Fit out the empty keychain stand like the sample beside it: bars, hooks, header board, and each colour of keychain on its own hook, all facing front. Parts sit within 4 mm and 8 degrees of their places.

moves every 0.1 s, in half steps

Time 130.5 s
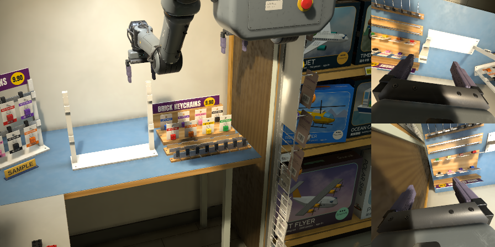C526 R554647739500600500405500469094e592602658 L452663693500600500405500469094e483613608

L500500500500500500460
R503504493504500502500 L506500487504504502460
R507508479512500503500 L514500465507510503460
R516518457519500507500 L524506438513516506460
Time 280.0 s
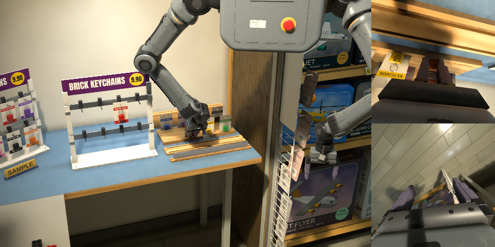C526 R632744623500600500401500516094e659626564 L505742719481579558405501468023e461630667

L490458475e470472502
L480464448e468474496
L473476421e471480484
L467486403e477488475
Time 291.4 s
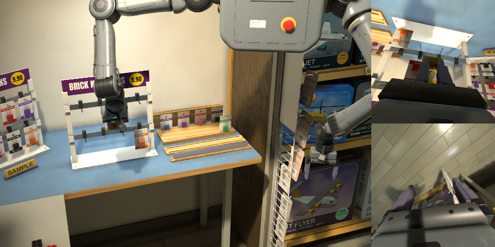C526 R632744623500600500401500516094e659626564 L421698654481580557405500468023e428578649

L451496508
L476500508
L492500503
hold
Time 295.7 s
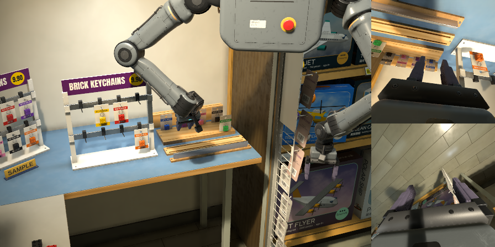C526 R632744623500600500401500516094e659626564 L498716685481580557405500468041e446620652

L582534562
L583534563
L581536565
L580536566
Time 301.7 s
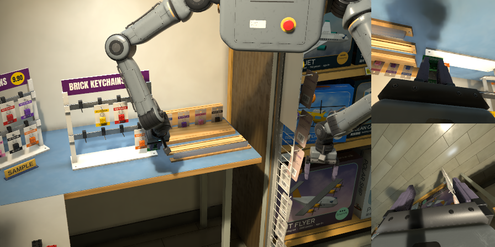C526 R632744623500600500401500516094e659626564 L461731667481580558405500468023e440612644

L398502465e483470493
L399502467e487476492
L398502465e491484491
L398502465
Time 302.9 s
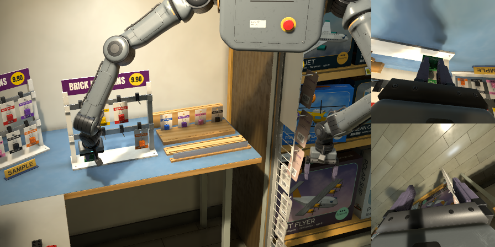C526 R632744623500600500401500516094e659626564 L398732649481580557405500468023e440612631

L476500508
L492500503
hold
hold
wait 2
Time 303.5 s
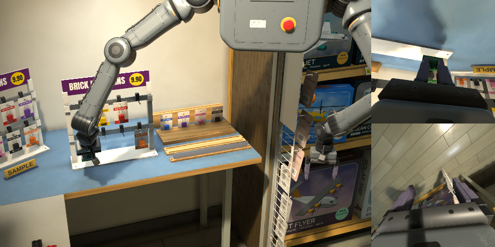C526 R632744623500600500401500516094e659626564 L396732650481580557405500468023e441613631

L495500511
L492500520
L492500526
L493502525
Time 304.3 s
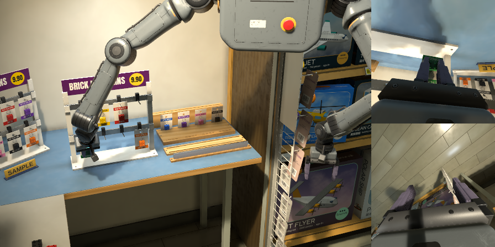C526 R632744623500600500401500516094e659626564 L393733659481580557405500468023e441614634

L499504508
hold
hold
hold
L499500498500500500518
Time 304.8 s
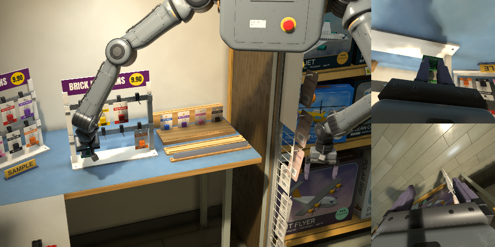C526 R632744623500600500401500516094e659626564 L393734660481580557405500468023e442615634

hold
L500500500
hold
hold
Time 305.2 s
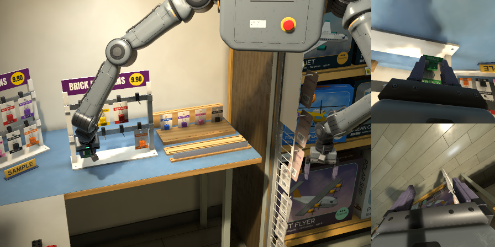C526 R632744623500600500401500516094e659626564 L393734660481580557405500468041e442615634

hold
hold
hold
L508496480e497496502
L520492459
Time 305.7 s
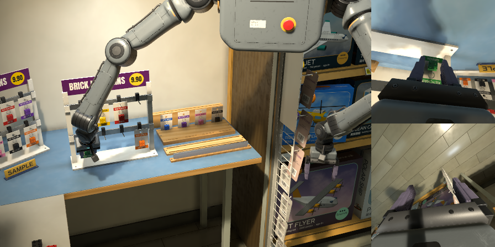C526 R632744623500600500401500516094e659626564 L393733658481580557405500468041e441614634

L548492453
L575496461
L592500488503500500500
L598502513
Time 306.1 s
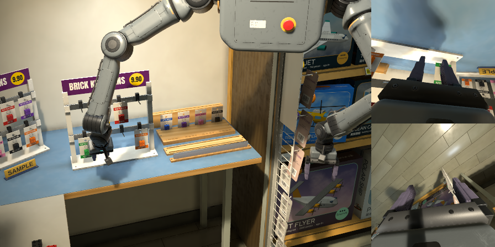C526 R632744623500600500401500516094e659626564 L411732651480579558405500468041e438609635

L598502530504502502500
L596502534506502501500e501502522
L598504533504500499500e505508521
L597502536504500499500
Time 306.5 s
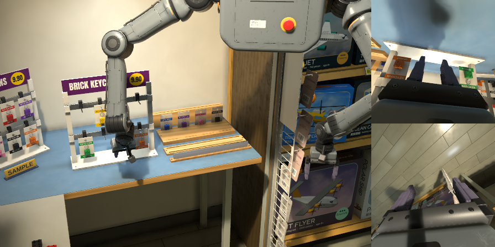C526 R632744623500600500401500516094e659626564 L432733658480577560405500468041e438609640

L597502536504500502500
L596504534504500502500
L598504533506500501500
L596502534
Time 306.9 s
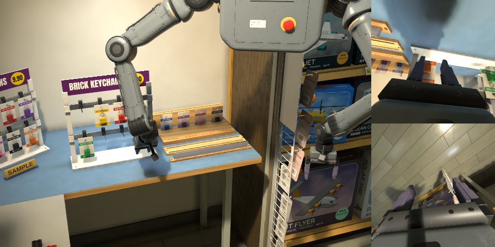C526 R632744623500600500401500516094e659626564 L454733666479575563405500468041e441614641

L597502536504500502500e526536508
L596502537506500501500e531542509
L597502536506500501500
L593502536504500502500
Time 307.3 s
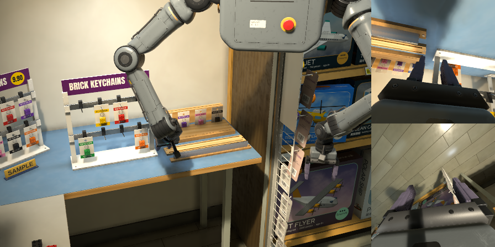C526 R632744623500600500401500516094e659626564 L475734674478573565405500468041e447622642

L583504553504500502500
L566506574
L532508588503502500500e516512535
L501508598e502498543
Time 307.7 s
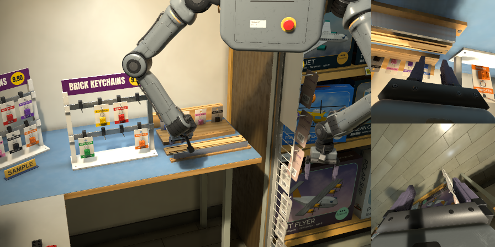C526 R632744623500600500401500516094e659626564 L486735691478571567405500469041e454629647

L484508601503500500500e495490541
L477508601
L473508599
L471508597
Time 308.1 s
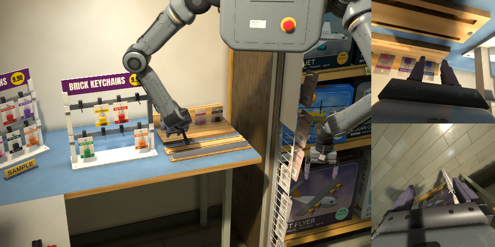C526 R632744623500600500401500516094e659626564 L481737713477570568405500468041e453627655

L476506594
L479506587502500499500e506496533
L484506566
L489504543
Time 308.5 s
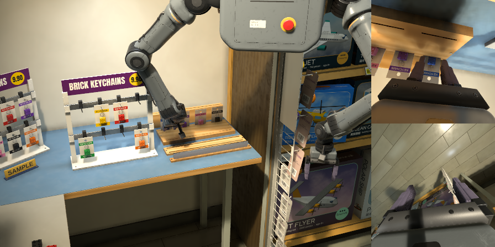C526 R632744623500600500401500516094e659626564 L477738730477569568405500468041e454626661

L494502519
hold
hold
hold
L496512515
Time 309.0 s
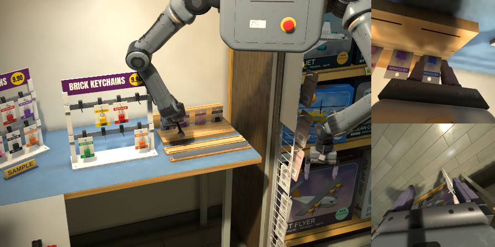C526 R632744623500600500401500516094e659626564 L476738732478569568405500468041e454626662

L493524527
L493522532
L493516525498500501500
L494510512
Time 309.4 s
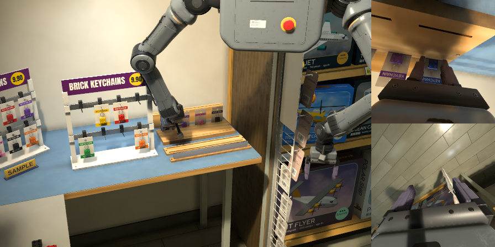C526 R632744623500600500401500516094e659626564 L475743738477570568405500468041e459629664

hold
hold
hold
L500498500500500500477
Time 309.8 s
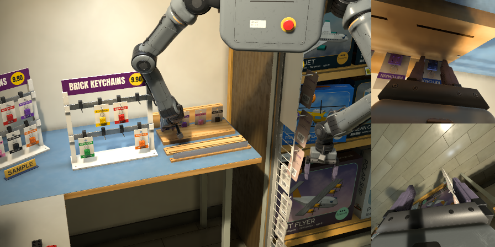C526 R632744623500600500401500516094e659626564 L474743738477570568405500468041e459629664

hold
L500500500
hold
hold
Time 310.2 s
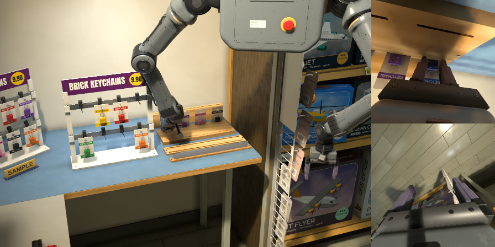C526 R632744623500600500401500516094e659626564 L474743738477570568405500469034e459629664

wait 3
L500500500500500500494
hold
hold
L500480500
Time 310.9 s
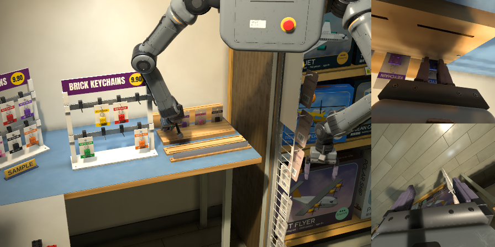C526 R632744623500600500401500516094e659626564 L475743738477570568405500469023e459629664

L502460496
L504456475
L511462447e468474486
L519474420e476482480
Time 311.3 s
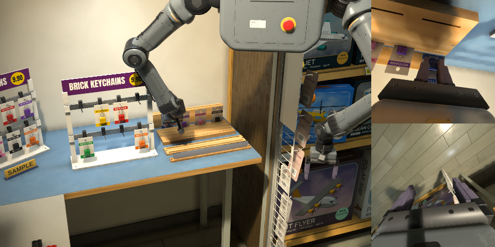C526 R632744623500600500401500516094e659626564 L476734730477570568405500468023e452623662

L522484405e487494472
L524488396e494504467
L525488395e498508467
L527488397e504514468
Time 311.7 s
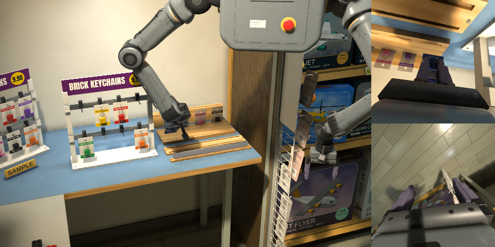C526 R632744623500600500401500516094e659626564 L482731708477570568405500469023e449622655

L527488397e507516465
L527488397e512520462
L521486396e512518459
L502480400e501506450
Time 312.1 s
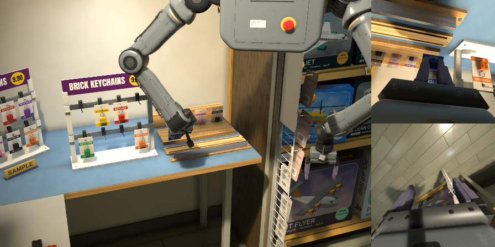C526 R632744623500600500401500516094e659626564 L487727685477570568405500469023e451626647

L473476408e483486436
L441472429e464462437
L416468449e455442451
L408466465502500499500e453434472
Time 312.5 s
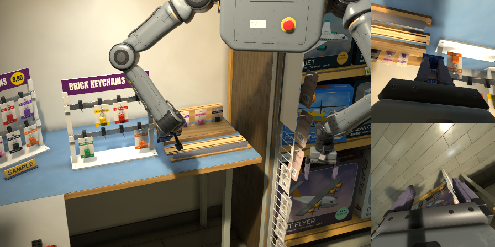C526 R632744623500600500401500516094e659626564 L472721671477570568405500468023e444618635

L406468469
L406468469
L403468469
L402468467
